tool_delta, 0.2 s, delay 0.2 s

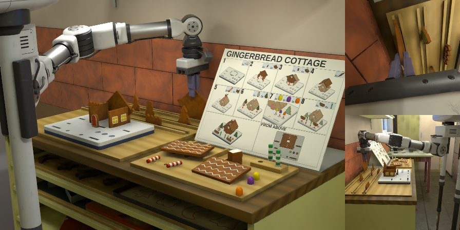R 61 401 1786, 2 100 3, -69 4 -72, 7. Base. Camera 1360, -1 26 97, 100 2 0

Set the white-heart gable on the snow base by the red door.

R505515446541505479493 B500500500
